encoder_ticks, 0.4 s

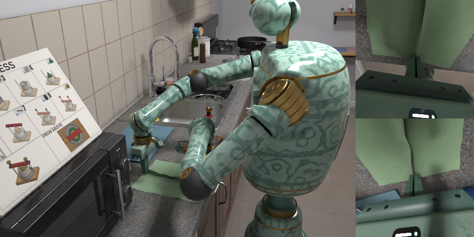R joints 80 -4 -104 50 113 -85 -87, 518 19 19, 0 0 -100, 21 98 0, 2. L joints 50 26 -81 121 93 -123 121, 288 64 20, 1 0 -100, -19 -98 0, 2. Torso joints 430. Base. Camera 128 1126 726, 20 -90 -39, -98 -21 -4
2961,2003,864,2620,3329,1081,1055,2,2622,2341,1122,3428,3107,649,3421,2,430,0,0,2048

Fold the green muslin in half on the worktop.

2993,2029,879,2675,3348,1058,1086,0,2687,2341,1109,3456,3190,617,3478,0,430,0,0,2048
